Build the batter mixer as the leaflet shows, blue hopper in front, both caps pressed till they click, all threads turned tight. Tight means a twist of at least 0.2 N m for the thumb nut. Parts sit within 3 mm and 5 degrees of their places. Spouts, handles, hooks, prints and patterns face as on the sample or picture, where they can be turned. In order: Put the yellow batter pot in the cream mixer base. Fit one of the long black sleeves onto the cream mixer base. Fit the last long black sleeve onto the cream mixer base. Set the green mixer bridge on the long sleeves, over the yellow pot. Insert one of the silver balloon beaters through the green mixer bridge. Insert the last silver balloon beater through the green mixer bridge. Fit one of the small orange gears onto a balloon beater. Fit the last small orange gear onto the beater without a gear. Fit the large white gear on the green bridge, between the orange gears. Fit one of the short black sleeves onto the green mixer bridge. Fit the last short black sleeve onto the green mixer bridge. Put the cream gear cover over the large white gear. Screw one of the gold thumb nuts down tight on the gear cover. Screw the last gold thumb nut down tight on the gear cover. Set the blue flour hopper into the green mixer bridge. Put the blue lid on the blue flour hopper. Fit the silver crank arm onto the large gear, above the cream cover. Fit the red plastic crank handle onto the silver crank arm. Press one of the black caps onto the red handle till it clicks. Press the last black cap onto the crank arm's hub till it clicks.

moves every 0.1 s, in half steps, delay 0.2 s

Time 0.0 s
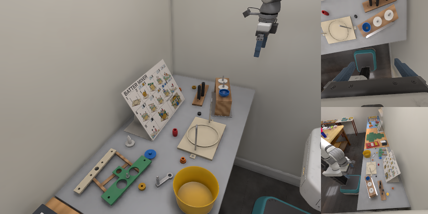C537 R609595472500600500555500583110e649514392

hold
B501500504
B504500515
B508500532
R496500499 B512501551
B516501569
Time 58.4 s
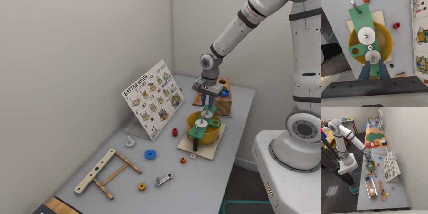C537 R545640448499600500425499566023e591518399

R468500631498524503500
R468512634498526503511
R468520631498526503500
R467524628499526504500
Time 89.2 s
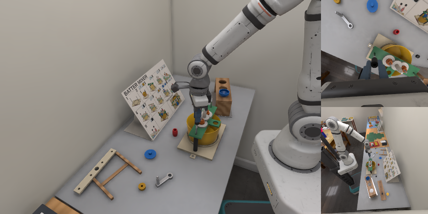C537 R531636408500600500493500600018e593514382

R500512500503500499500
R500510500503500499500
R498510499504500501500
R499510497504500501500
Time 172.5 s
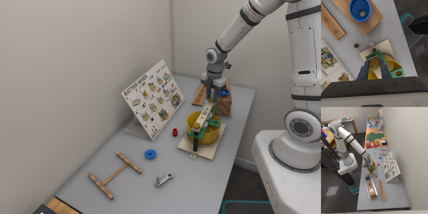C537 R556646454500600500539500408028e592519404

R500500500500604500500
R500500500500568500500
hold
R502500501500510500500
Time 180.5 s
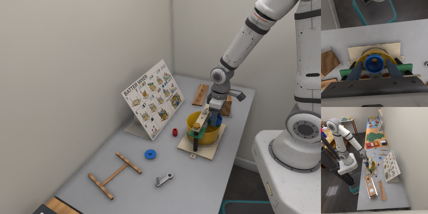C537 R555651425499600500452500412065e594515391

R446412487500454500500
R414440480498440499500
R390476473498434499465
R378510472500428500500
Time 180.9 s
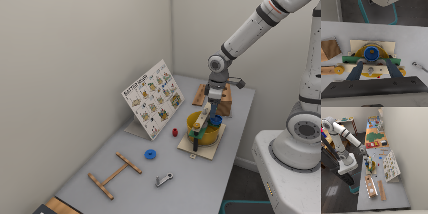C537 R545634422499600500481500402065e600513383

R378530469500424500500
R382546470499422502500
R386556472499422502500
R390564473499422502500
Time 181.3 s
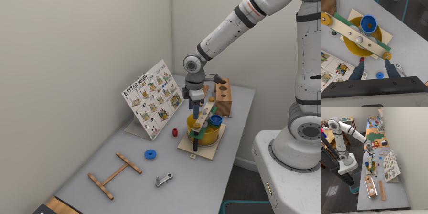C537 R523638417500600500528500404048e582518388

R393570472499422502500
R396576474499424502500
R402582476499428502500
R411588477500434500500
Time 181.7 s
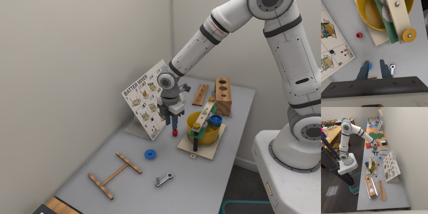C537 R497653410500600500580500440030e559529390

R422590480500442500500
R446582487499458502500
R470566494501476503500
R490538498501488503500
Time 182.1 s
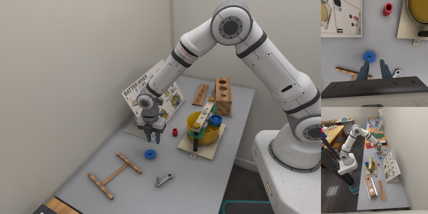C537 R480670406501600500597499478030e542544391

hold
R502502501
hold
hold
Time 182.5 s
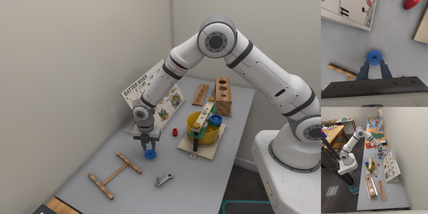C537 R479675406500600500599500483030e539548391

hold
R500512500
R500526500
R500530500
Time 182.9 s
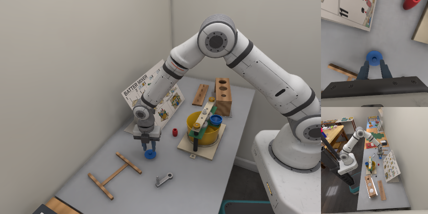C537 R479677406500600500599500483030e539548391

R500524500500500500470
R502514501
hold
R500502500
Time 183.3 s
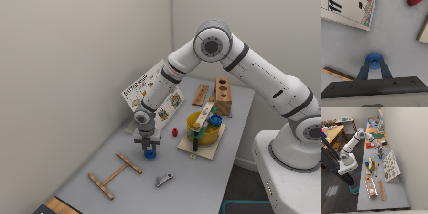C537 R479681406500600500599500483022e536551392

hold
hold
hold
hold
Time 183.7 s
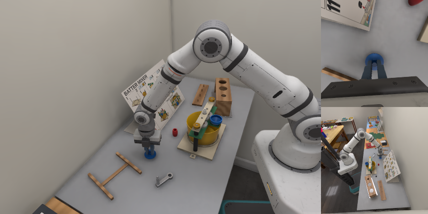C537 R479681406500600500599500483012e536551392

hold
R506472502500496500500
R515442503500488500500
R539416510500478500500
R565406516500468500500
R581402520498458499500
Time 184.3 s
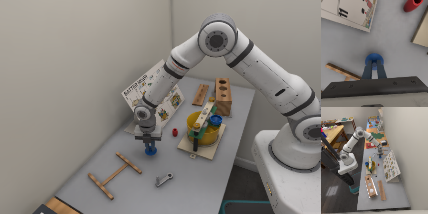C537 R483671407500600500600500491012e543543391

R590406521499454497500
R593412523501450498500
R597418526501448498500
R601422526499446497500
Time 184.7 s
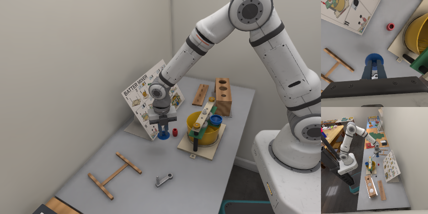C537 R504649412499600500596501529012e563527390

R605426527499446497500
R610432527499446497500
R613440527501448498500
R616452529501448498500
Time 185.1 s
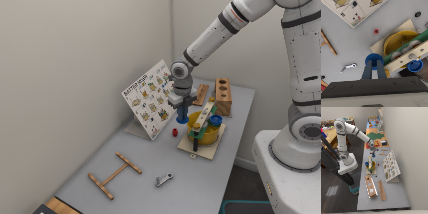C537 R523636417500600500580500559012e586516386

R619470529499450497500
R612510529499456497500
R593548523501462498500
R557566515501470498500
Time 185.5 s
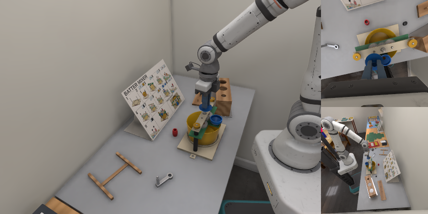C537 R550632424500600500552500586012e604512381

R524564507501480498500
R506546502
R502524501500496500500
R502508501
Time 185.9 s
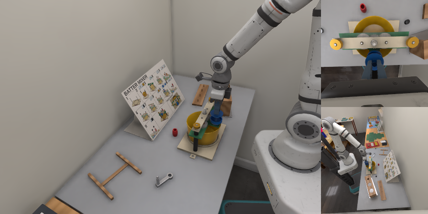C537 R555644425501600501541499591013e599513386

R500502500
hold
hold
R500500500
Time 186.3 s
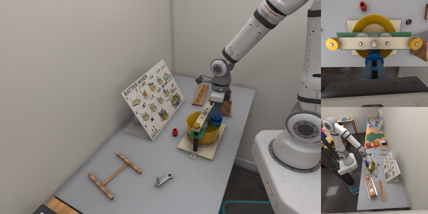C537 R555644425501600500540499592013e599513386

R500504500
R500508500
R500510500
R500510500
R500510500
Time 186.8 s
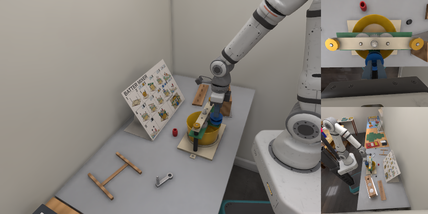C537 R555645425501600500540499592013e597514387

R500510500
R500510500
hold
R500502500500500500513
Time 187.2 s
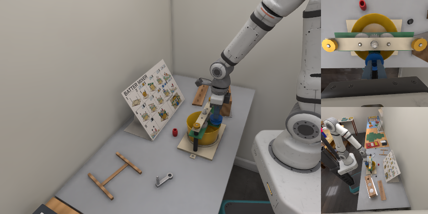C537 R555648425501600500540499592013e596514389

R500500500
hold
hold
hold
